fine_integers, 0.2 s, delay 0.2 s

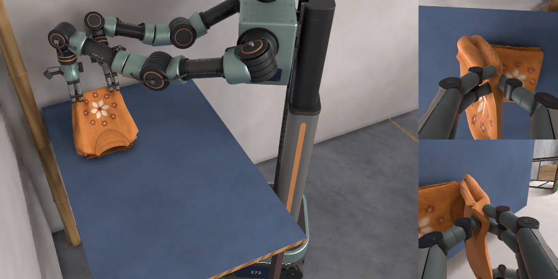R 566 91 223, -36 63 -69, -35 60 72, 0, tips 0 -17 144, 12 1 147, -12 1 146. L 677 165 218, -2 11 -99, 49 -86 -10, 0, tips 0 17 143, 12 3 145, -12 1 142. Base. Camera 118 1374 1201, 6 -73 -68, -100 -8 0
56578,9145,22318,7010,-26284,-11282,44,0,-1663,14360,1152,53,14674,-1152,128,14557,67730,16516,21759,-29317,-7772,-103,0,0,1703,14316,1152,286,14501,-1152,76,14229,0,0,0

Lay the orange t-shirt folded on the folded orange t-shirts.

56512,9115,22374,7007,-26302,-11280,0,0,838,12997,1151,-2200,13195,-1151,-1923,13294,67662,16507,21840,-29322,-7777,-104,0,0,-598,13190,1151,2247,13257,-1152,1114,13587,257,-527,1
